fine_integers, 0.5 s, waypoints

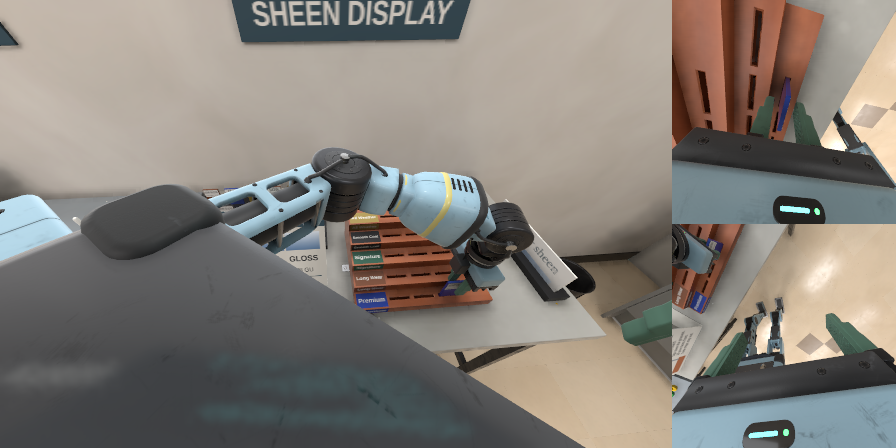R 317 -235 344, 0 0 -100, 1 -100 0, 110. L 470 -58 82, 0 1 -100, -79 -62 0, 28. Base. Head 33 47. Camera 81 44 589, 57 38 -73, 55 -83 0
31733,-23517,34422,-31374,-141,-6,11000,47017,-5785,8196,-28230,13684,54,2824,0,0,0,5845,8233

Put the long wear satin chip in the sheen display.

31729,-23525,34427,-31374,-141,-8,11000,47190,-2336,17457,-28237,13674,23,2824,-4,0,1,5840,8231
